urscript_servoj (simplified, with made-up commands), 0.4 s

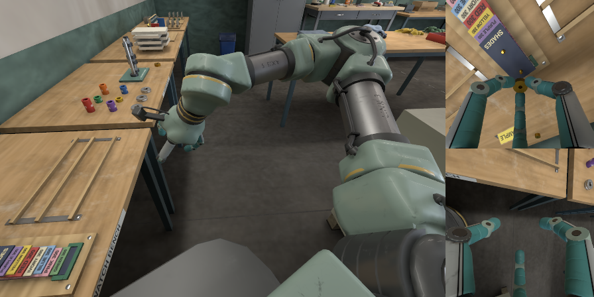R joints 113 46 -99 130 -126 81 -64, 485 -130 140, 50 24 -84, 60 -79 13, 72, tips 0 -44 146, 38 22 147, -38 22 146. L joints -48 135 39 98 -87 83 154, 495 333 91, 0 0 -100, -80 59 0, 20, tips 0 18 146, 15 -9 145, -17 -9 145. Torso joints 223. Base. Camera 97 -44 466, 63 -40 -67, -53 -85 0
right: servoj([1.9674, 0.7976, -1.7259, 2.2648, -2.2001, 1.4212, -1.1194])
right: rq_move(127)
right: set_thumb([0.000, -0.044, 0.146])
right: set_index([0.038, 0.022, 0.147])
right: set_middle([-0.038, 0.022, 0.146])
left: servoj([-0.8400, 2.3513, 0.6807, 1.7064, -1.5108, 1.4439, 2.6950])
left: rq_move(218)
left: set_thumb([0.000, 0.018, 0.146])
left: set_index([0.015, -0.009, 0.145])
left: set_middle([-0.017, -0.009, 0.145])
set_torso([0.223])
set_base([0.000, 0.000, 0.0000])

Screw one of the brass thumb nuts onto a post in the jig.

right: rq_move(126)
left: servoj([-0.8533, 2.3377, 0.6728, 1.7795, -1.5412, 1.3901, 2.7803])
left: rq_move(246)
left: set_thumb([0.000, 0.014, 0.144])
left: set_index([0.014, -0.005, 0.144])
left: set_middle([-0.014, -0.005, 0.144])
set_base([0.000, 0.000, -0.0003])
